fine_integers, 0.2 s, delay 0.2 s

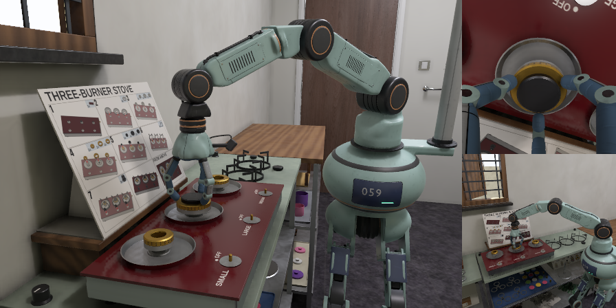R 471 -460 122, 0 0 -100, 100 -9 0, 65, tips 0 -40 146, 34 20 147, -36 20 146. Base. Camera 1237 -171 408, -94 -25 -23, -25 97 0
47141,-46032,12235,23194,21124,21,6477,0,-3997,14641,3416,2042,14677,-3613,2018,14646,0,0,0

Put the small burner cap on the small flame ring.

47069,-46018,12578,23194,21123,16,7021,0,-4294,14641,3762,2146,14674,-3696,2140,14642,2,-1,0
